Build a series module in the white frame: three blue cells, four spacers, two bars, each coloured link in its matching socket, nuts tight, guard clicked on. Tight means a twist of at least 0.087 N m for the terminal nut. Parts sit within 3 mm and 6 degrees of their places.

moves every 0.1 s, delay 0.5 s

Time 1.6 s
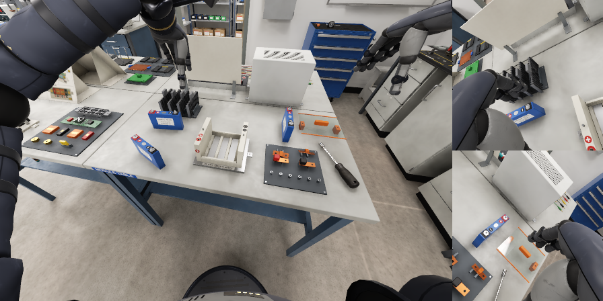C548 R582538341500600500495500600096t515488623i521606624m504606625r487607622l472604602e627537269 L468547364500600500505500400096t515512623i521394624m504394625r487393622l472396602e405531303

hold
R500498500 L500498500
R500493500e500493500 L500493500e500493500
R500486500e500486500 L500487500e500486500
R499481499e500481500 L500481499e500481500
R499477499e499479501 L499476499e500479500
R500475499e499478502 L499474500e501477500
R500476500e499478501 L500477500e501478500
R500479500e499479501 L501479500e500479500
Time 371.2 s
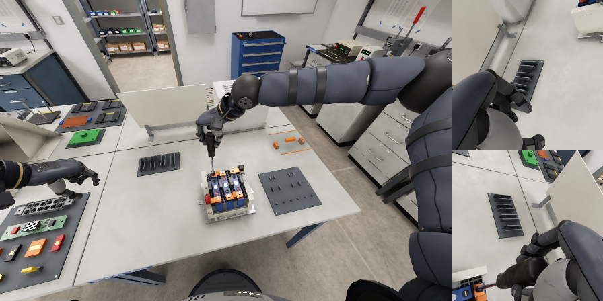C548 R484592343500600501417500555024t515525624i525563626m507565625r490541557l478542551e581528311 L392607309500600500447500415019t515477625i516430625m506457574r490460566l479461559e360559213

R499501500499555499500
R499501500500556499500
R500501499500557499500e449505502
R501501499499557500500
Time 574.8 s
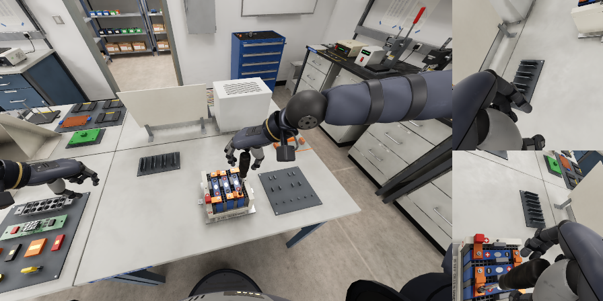C548 R509591320501600500405501530045t515517624i524576625m507577625r490540566l478539559e607523293 L392607309500600500447500415019t515477625i516430625m506457574r490460566l479461559e360559213

R499500500500445499500
R499500500500450499500e458504523
R499500500500470499500
hold
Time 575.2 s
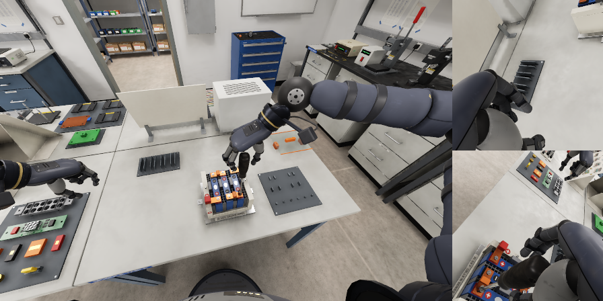C548 R510592321500600500405501470045t515517624i524576625m507577625r490540566l478539559e604542301 L392607309500600500447500415019t515477625i516430625m506457574r490460566l479461559e360559213

hold
hold
hold
hold
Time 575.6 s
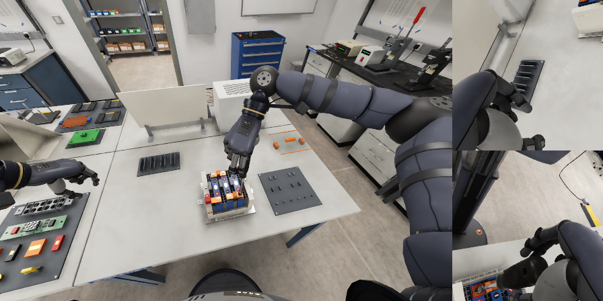C548 R510592320500600500455500411045t515517624i524576625m507577625r490540566l478539559e588547312 L392607309500600500447500415019t515477625i516430625m506457574r490460566l479461559e360559213

R500501501
R500501502
R501500501
hold
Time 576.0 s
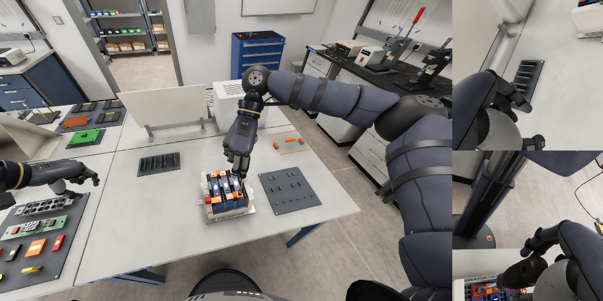C548 R509592321500600500463500407045t515517624i524576625m507577625r490540566l478539559e585547313 L392607309500600500447500415019t515477625i516430625m506457574r490460566l479461559e360559213

hold
hold
Rt500505500i500495500m500495500
hold
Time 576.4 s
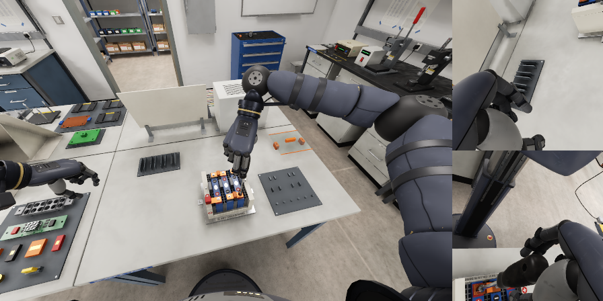C548 R510592321501600500462500407045t515517624i524576625m507577625r490540566l478539559e586547313 L392607309500600500447500415019t515477625i516430625m506457574r490460566l479461559e360559213

Rt500505500i500495500
Rt500504500i500495500m500496500
Rt500504500i500495500m500496500
Rt500504500i500495500m500496500
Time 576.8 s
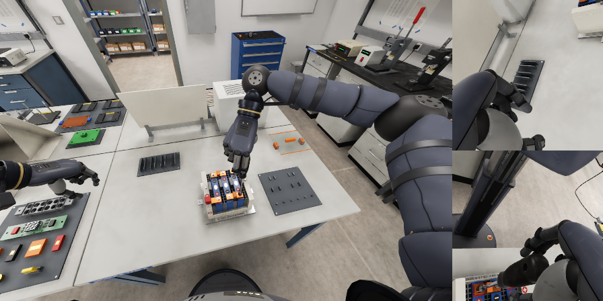C548 R510592321501600500462500407044t515517624i524576625m507577625r490540566l478539559e586547313 L392607309500600500447500415019t515477625i516430625m506457574r490460566l479461559e360559213

Rt500499500i500499500m500496500
Rm500495500
Rt501508498i500496499m500498499
Rt501516496i499493498m500497498r500500497l501500497
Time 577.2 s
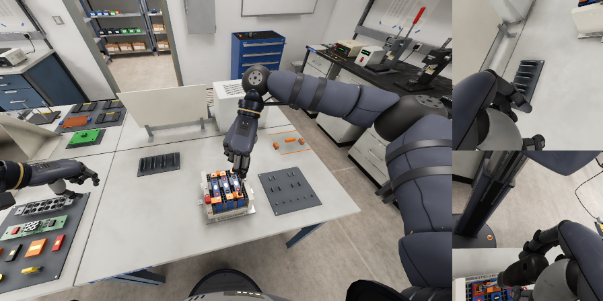C548 R510592321501600500462500407032t515523624i524569625m507570625r490540566l478539559e586547313 L392607309500600500447500415019t515477625i516430625m506457574r490460566l479461559e360559213

Rt501513498i499495499m500498499
Rt501513498i499494499m499496499r500500497
R500500500500512500500t501513497i499493498m499495498r500500497l501501498
R500500500500534500500t501513497i499491498m500493498l501501498e528497486
R501500500500550500500t502514497i499490498r500500497l500500498
R502500499500555501500t503515497m500493498r500500497l500500498e542492473
